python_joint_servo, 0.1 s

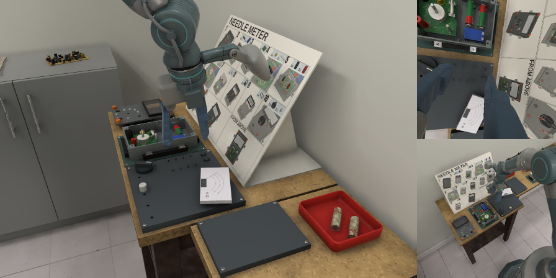R joints 25 40 97 20 36 73, 614 -214 73, 22 11 -97, 90 -39 16, 64. Torso joints 162. Base. Camera 282 -766 431, 46 73 -50, 84 -55 -3
arm.servo_j([0.429, 0.695, 1.686, 0.341, 0.624, 1.272])
arm.gripper.move(0.064)
torso.move(0.162)
base.move(0.000, 0.000, 0.000)

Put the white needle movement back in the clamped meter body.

arm.servo_j([0.535, 0.733, 1.633, 0.443, 0.657, 1.149])
